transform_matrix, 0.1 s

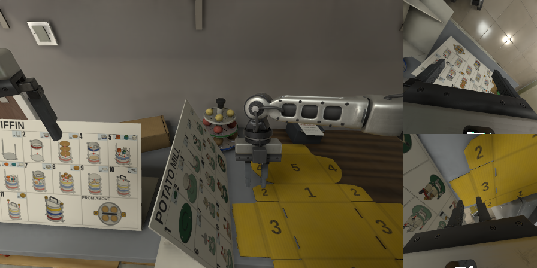R 349 -309 121, -32 10 -94, -52 -85 9, 29. L 433 136 353, 0 0 -100, 0 100 0, 110. Base. Head -25 36. Camera 119 -37 520, 73 -34 -59, -42 -91 0
right matrix: 0.791 -0.524 -0.316 0.349 -0.522 -0.847 0.099 -0.309 -0.320 0.087 -0.944 0.121; gripper: 0.029
left matrix: -1.000 0.000 -0.001 0.433 0.000 1.000 0.000 0.136 0.001 0.000 -1.000 0.353; gripper: 0.110
base: 0.000 0.000 0.000
head: -0.438 0.628

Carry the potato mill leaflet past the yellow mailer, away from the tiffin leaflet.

right matrix: 0.806 -0.502 -0.312 0.357 -0.522 -0.853 0.024 -0.294 -0.278 0.144 -0.950 0.166
left matrix: -1.000 -0.001 0.000 0.433 -0.001 1.000 0.000 0.137 0.000 0.000 -1.000 0.352
base: 0.000 0.000 0.001
head: -0.436 0.627
